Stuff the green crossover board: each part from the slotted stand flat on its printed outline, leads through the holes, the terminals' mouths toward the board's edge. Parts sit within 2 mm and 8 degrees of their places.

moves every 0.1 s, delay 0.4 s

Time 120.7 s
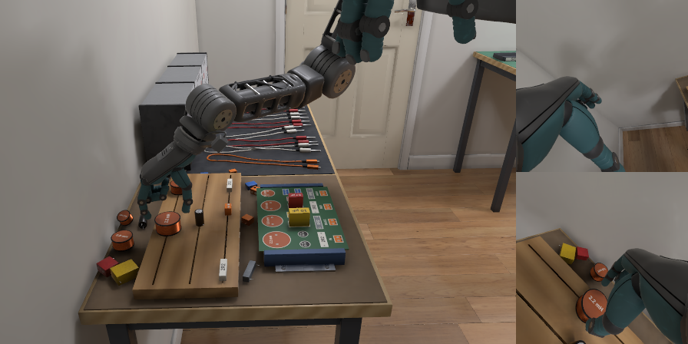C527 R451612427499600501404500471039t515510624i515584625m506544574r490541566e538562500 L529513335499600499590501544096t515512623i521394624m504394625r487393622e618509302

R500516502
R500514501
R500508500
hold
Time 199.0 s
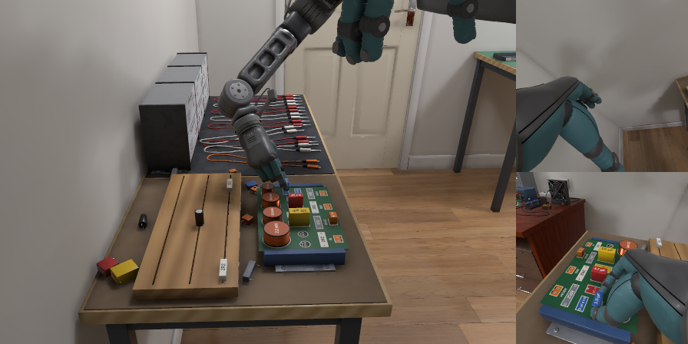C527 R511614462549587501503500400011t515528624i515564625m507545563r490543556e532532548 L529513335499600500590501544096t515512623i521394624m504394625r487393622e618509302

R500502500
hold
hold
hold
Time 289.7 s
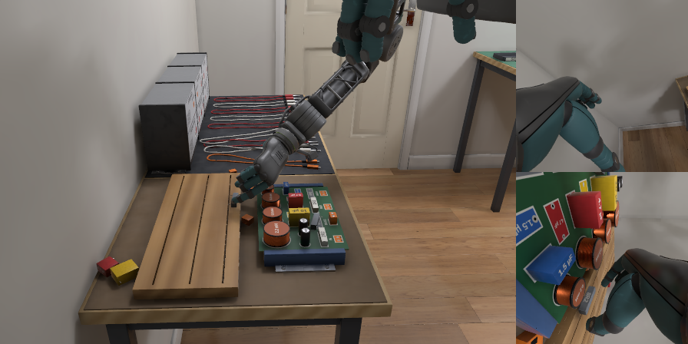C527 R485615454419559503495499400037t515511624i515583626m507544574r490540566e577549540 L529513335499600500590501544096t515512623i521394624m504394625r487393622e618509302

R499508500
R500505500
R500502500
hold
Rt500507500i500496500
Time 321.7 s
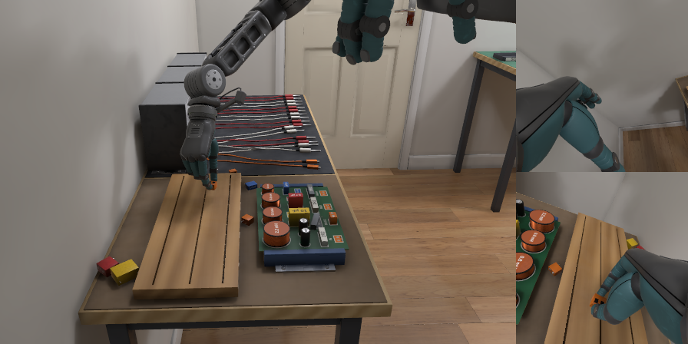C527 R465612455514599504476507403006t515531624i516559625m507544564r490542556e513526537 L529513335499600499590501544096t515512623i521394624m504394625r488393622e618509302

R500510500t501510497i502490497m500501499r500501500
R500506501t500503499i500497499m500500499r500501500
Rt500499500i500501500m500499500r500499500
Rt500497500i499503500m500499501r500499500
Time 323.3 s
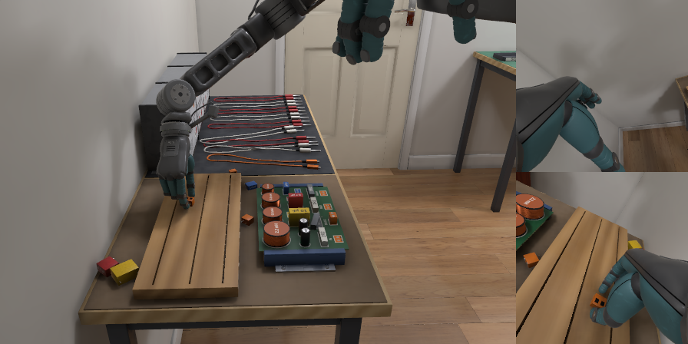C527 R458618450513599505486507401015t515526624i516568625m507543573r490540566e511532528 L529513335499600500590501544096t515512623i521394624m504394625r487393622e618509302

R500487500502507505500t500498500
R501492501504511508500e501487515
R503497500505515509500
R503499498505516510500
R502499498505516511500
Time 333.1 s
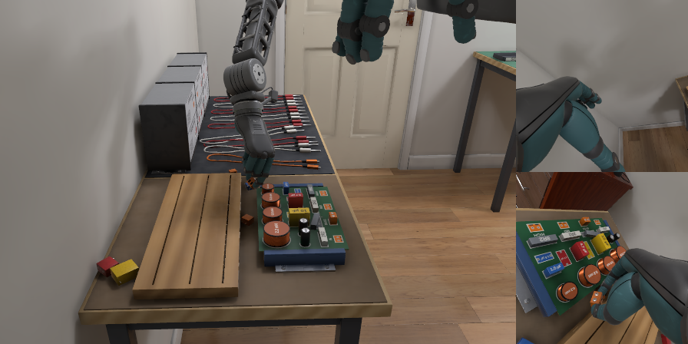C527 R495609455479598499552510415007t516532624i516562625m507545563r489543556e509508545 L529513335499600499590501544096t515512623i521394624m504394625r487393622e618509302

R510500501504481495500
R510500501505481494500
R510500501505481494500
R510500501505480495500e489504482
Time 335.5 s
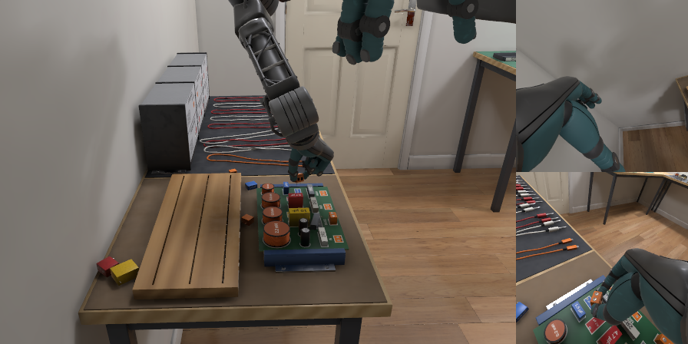C527 R522609459470593521578511561007t516532624i516562625m507545563r489543556e493520502 L529513335499600499590501544096t515512623i521394624m504394625r487393622e618509302

R513500502505481505500
R513500502506481505500
R512500502506481505500
R511501502505481505500
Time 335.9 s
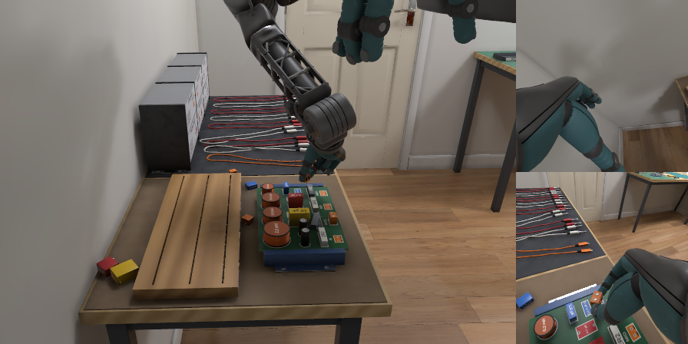C527 R526609459459589518558511581007t516532624i516562625m507545563r489543556e494522493 L529513335499600499590501544096t515512623i521394624m504394625r487393622e618509302

R511501503505481505500
R512500503505481505500
R512501502505482504500
R510504502505483504500
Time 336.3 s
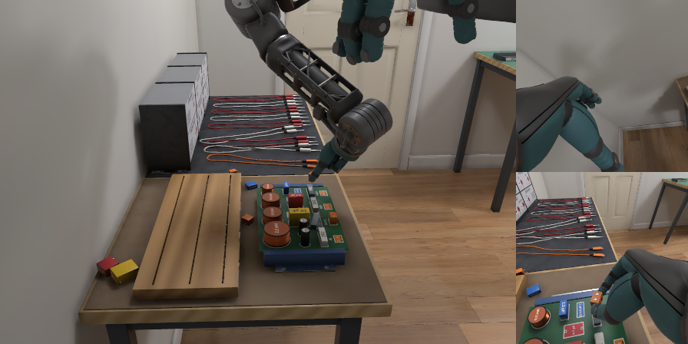C527 R530609460448585512534508594007t516532624i516562625m507545563r489543556e496526483 L529513335499600499590501544096t515512623i521394624m504394625r487393622e618509302

R507509502504487503500
R504514501502493502500
R502514501
R500509501500499500500
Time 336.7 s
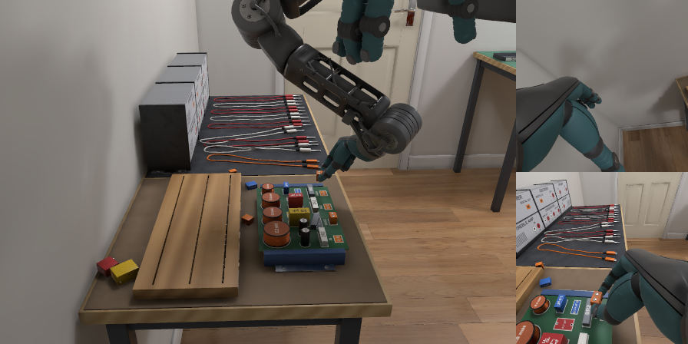C527 R535610461441581503508503600007t516532624i516562625m507545563r489543556e500530474 L529513335499600499590501544096t515512623i521394624m504394625r487393622e618509302

R500504500
hold
hold
hold
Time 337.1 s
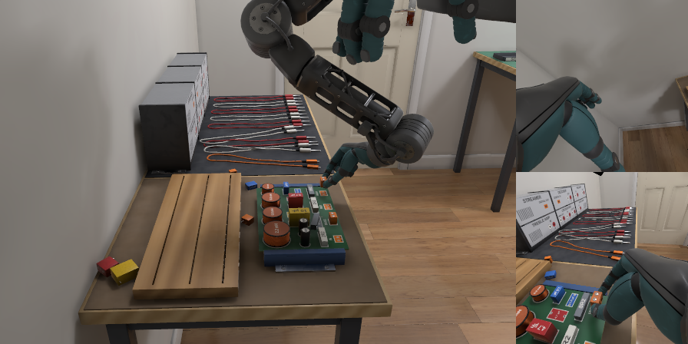C527 R536614461439579499499500600007t516532624i516562625m507545563r489543556e503533471 L529513335499600499590501544096t515512623i521394624m504394625r487393622e618509302

hold
R501501499501500500500
R501502498
R501502498501500499500
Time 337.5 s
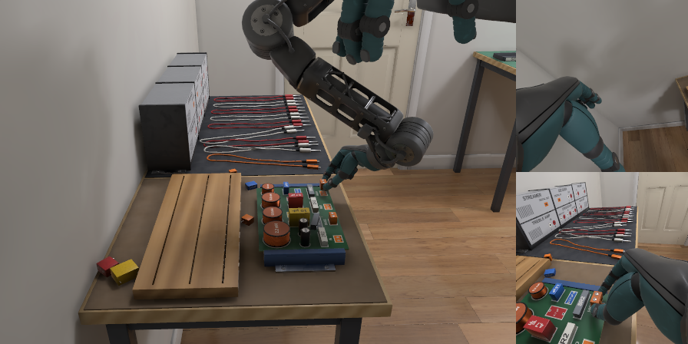C527 R537615461439579499498500600007t516532624i516562625m507545563r489543556e503533471 L529513335499600500590501544096t515512623i521394624m504394625r487393622e618509302

R500502500
hold
R500502500
R501502500
R500502500
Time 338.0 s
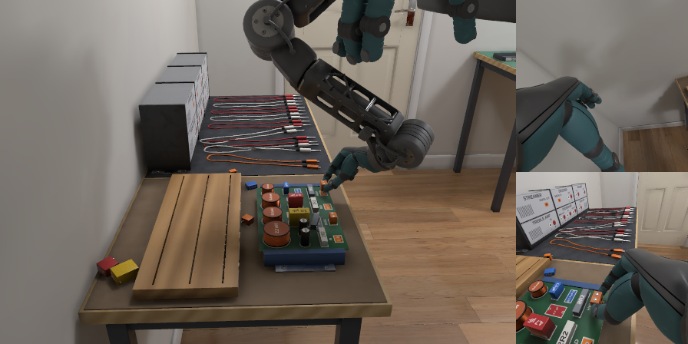C527 R537616460440580500498499600007t516532624i516562625m507545563r489543556e503533471 L529513335499600499590501544096t515512623i521394624m504394625r487393622e618509302

R500502500
Rt501511497i502487496
R500501500
hold
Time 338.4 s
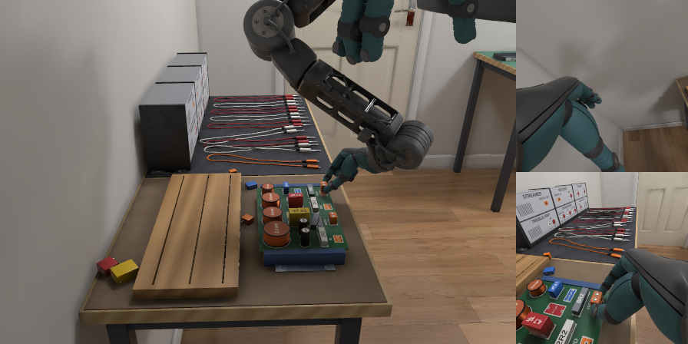C527 R537616460440580500498499600007t516532624i516562625m507545563r489543556e504534471 L529513335499600499590501544096t515512623i521394624m504394625r487393622e618509302

hold
hold
R500502500
R500504500
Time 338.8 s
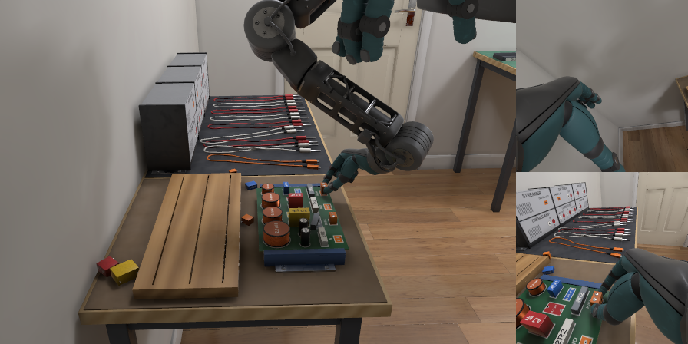C527 R537617460440580500498499600007t516531624i516562625m507545563r489543556e504534471 L529513335499600500590501544096t515512623i521394624m504394625r487393622e618509302

R500504500
R500503500t500509498i501491497
Rt500503499i500497499
Rt500499500i500501500
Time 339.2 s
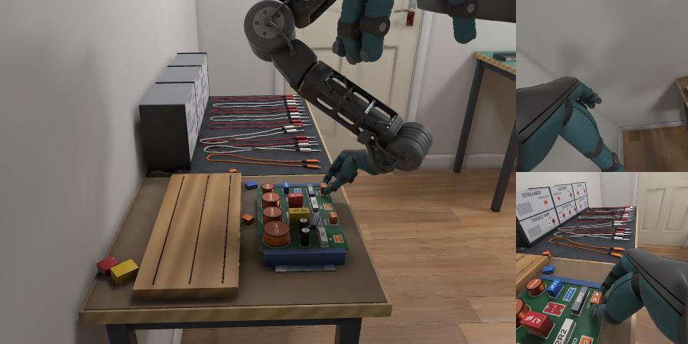C527 R537618461440580500498499600007t516531624i516562625m507545563r489543556e504534471 L529513335499600500590501544096t515512623i521394624m504394625r487393622e618509302

Rt500497500i500503500
Rt500496500i500504500
hold
hold
hold
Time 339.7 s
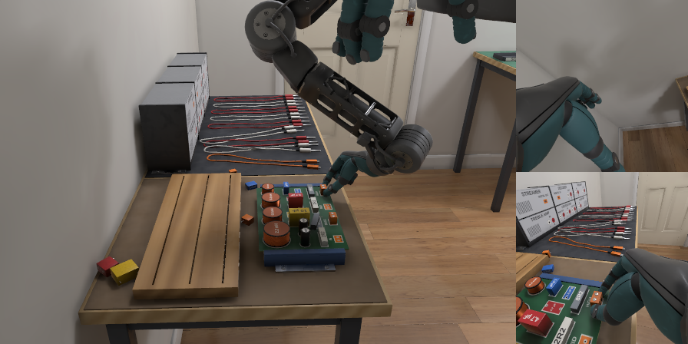C527 R537618461440580500498499600010t516529624i516564625m507545563r489543556e504534471 L529513335499600500590501544096t515512623i521394624m504394625r487393622e618509302

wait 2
R500491499t499498500
R500482497500501499500t499492500i500506500m500499502r500499502
R496475487499504496500t499487500i500512500m500499506r500499505
R491475476499507493500i500512500m500498507r501497506
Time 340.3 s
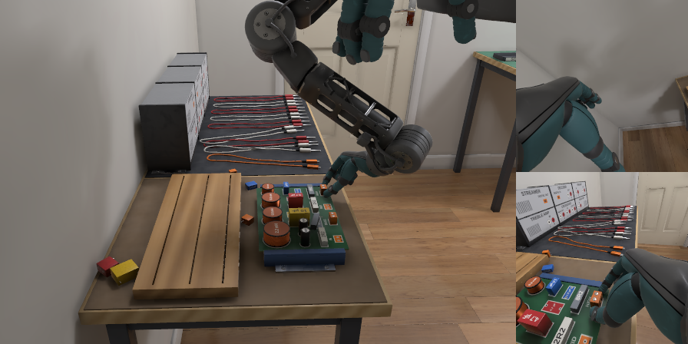C527 R537618461440580500498499600014t516527624i516567625m507545563r489543556e504535471 L529513335499600500590501544096t515512623i521394624m504394625r487393622e618509302

R487481465498510490500m499499507r501498506
R485490459498513487500m499500505r500499505
R485495456498514486500i499501500r500500504
R484496457498514486500m500501502
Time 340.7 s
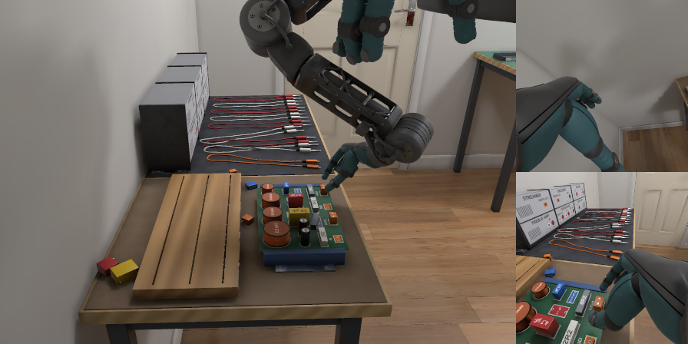C527 R536610456444583502503500600030t515516624i516577625m507543568r490541560e500529471 L529513335499600500590501544096t515512623i521394624m504394625r487393622e618509302

R486497461497512487500
R488500467497510489500
R492504478498507493500
R496508487499504496500
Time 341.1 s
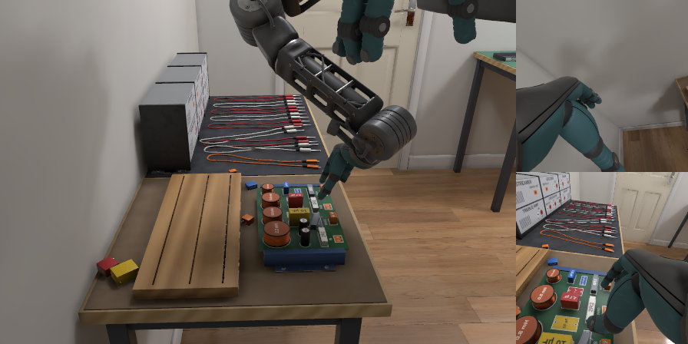C527 R530607439461592509521500598034t515513624i515580625m506543573r490540566e498525471 L529513335499600499590501544096t515512623i521394624m504394625r487393622e618509302

R499507495
hold
R500500500500500500500
hold
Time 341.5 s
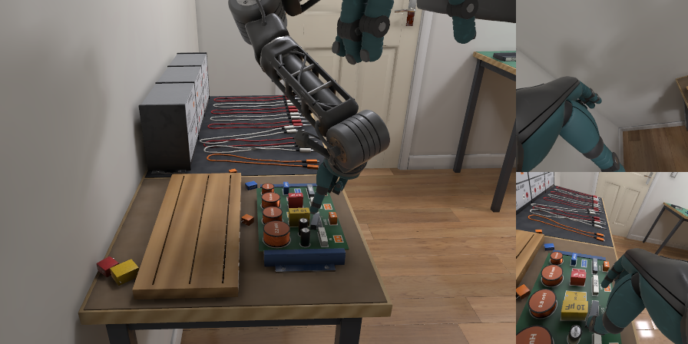C527 R527608429473596510532499595034t515513624i515580625m506544574r490540566e498525469 L529513335499600499590501544096t515512623i521394624m504394625r487393622e618509302

hold
R499505501
R499510501500499500500
R499513501
R500511500
R500510500
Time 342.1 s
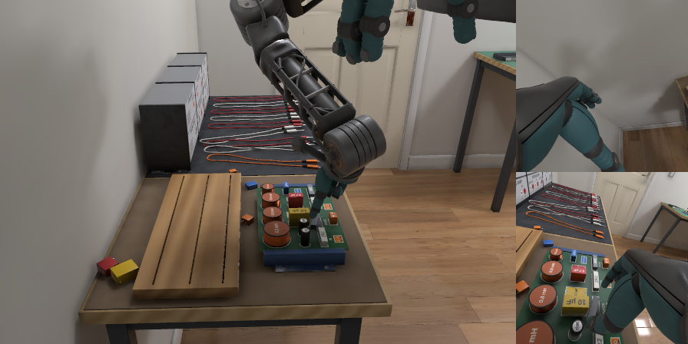C527 R527609429474596510532499595034t515513624i515580625m506544574r490540566e499526469 L529513335499600500590501544096t515512623i521394624m504394625r487393622e618509302

R500509500
R500509500
R500508500
R500506500
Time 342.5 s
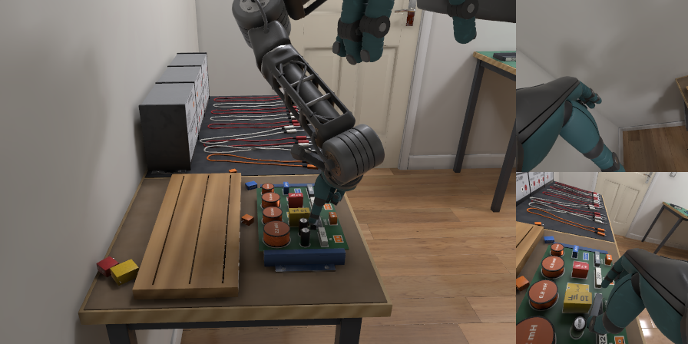C527 R527614429474596510531499595034t515513624i515580625m506544574r490540566e500528468 L529513335499600500590501544096t515512623i521394624m504394625r487393622e618509302

hold
hold
Rt500505500i500495500
hold
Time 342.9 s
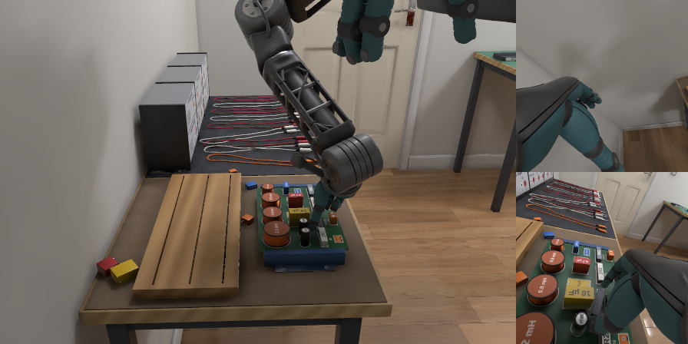C527 R527617429474596510531499595034t515513624i515580625m506544574r490540566e501529468 L529513335499600500590501544096t515512623i521394624m504394625r487393622e618509302

Ri500495500
Ri500498500
Rt500506500i501493500m500500499r500500499
Rt501512499i502488499m500500497r500500497
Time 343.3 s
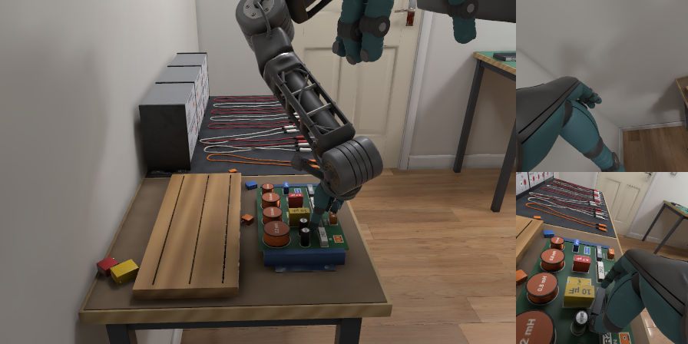C527 R527618429474596510531499595029t515517624i515577625m506544574r490540566e501529468 L529513335499600500590501544096t515512623i521394624m504394625r487393622e618509302

R500499500t501514498i502487498
R500494500t501516498i501485497m500500497r500500497
R500488500m500500497r500500497
R500482500m500500497
R500480500t501515497m500500497r500500497
R500483500e493490501
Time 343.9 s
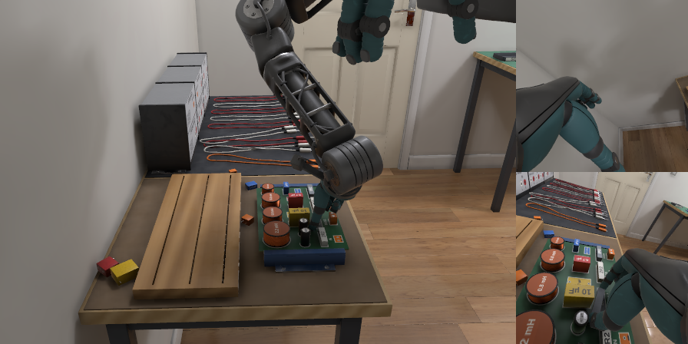C527 R527617429474596510531499595026t515519624i516575626m506544571r490540563e501529468 L529513335499600500590501544096t515512623i521394624m504394625r487393622e618509302

R500488500i502485497m500500497r500501497
R500494500
R500497500m500500497r500501498
hold
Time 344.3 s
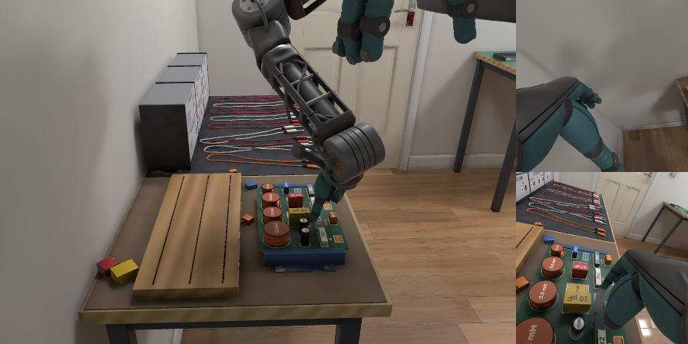C527 R527610429474596510531499595025t515519625i515575625m506544567r490540560e499526469 L529513335499600500590501544096t515512623i521394624m504394625r487393622e618509301

hold
Rm500501499r500501499
R499496501500501500500e497495500
R497487502500504500500e492485500
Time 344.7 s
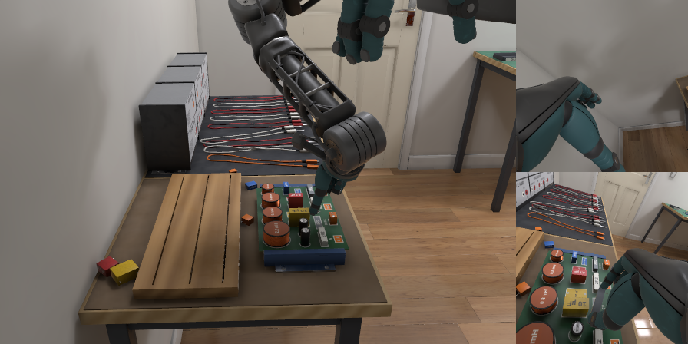C527 R527608429474596510531499595025t515519624i515575625m506544564r490541557e498524469 L529513335499600500590501544096t515512623i521394624m504394625r487393622e618509301

R492484504500509500500e490482505
R487490507500514500500e491488513
R484497510500518500500
R482500511500519500500
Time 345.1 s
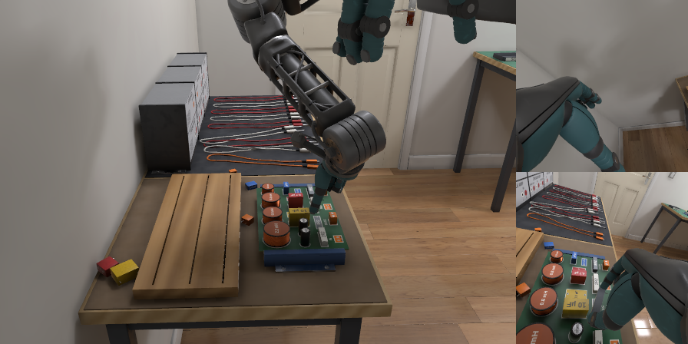C527 R527606430474596510533499594026t515519624i515575625m506545563r490542556e496522469 L529513335499600500590501544096t515512623i521394624m504394625r487393622e618509301

R481501511500520500500
R481501511500520500500
R481501511501521500500
R482501511500520500500
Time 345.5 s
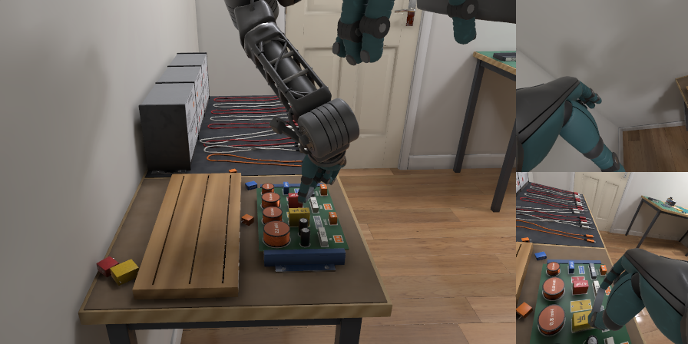C527 R521603433477596516553499585026t515519624i515575625m506545563r490542556e493519476 L529513335499600500590501544096t515512623i521394624m504394625r487393622e618509301

R481502511500520500500
R481501511500520500500
R481501511500521500500
R481501511500520500500
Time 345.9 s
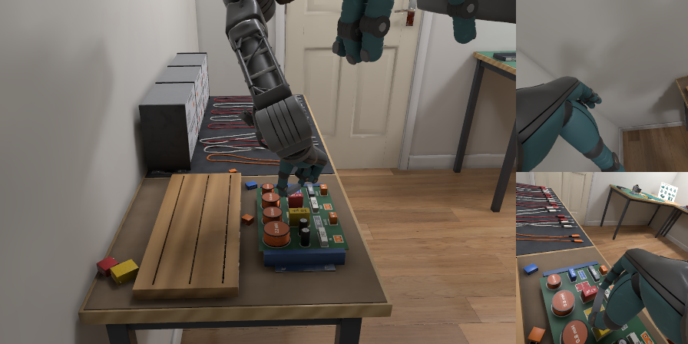C527 R513604437483596522575498566026t515519624i515575625m506545563r490542556e492519485 L529513335499600500590501544096t515512623i521394624m504394625r487393622e618509302

R481501512501520500500e499495519
R481501511501520500500e500497518
R481500511500520501500e502500520
R481501512500520501500
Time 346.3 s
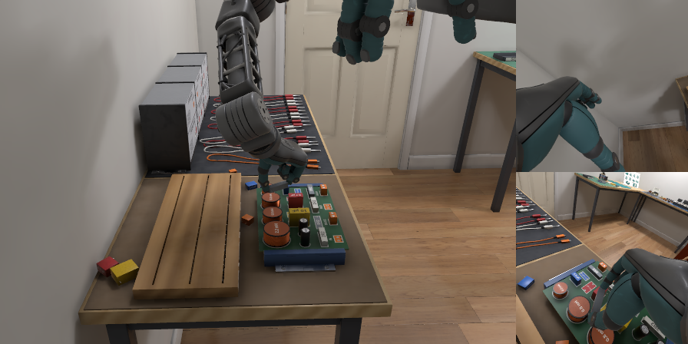C527 R506604442490596526591498542026t515519624i515575625m506545563r490542556e492518494 L529513335499600500590501544096t515512623i521394624m504394625r487393622e618509301

R482501512500520500500
R481501512500520500500
R481501512500520500500
R481501512501521500500
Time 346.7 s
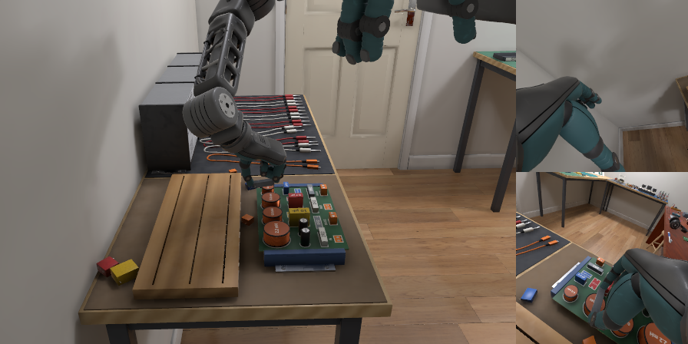C527 R498604447497596529599498515026t515519624i515575625m506545563r490542556e492518501 L529513335499600500590501544096t515512623i521394624m504394625r487393622e618509301

R481501512501521500500
R481501511500520500500
R481501513500520500500
R481501512500520501500
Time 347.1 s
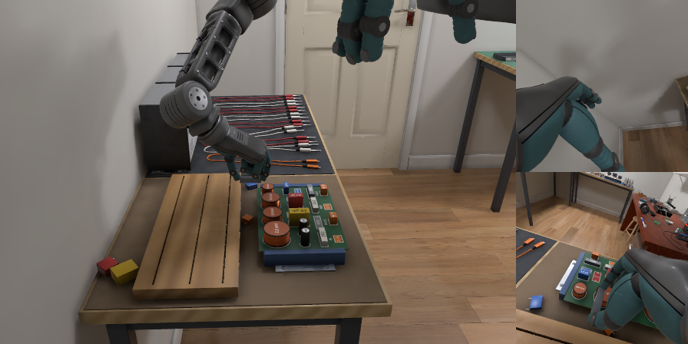C527 R491605451506596529599498486026t515519624i515575625m506545563r490542556e493517508 L529513335499600500590501544096t515512623i521394624m504394625r487393622e618509301

R481501512501520501500
R481501512500520500500e503496512
R481501512500520500500
R481501513500520500500
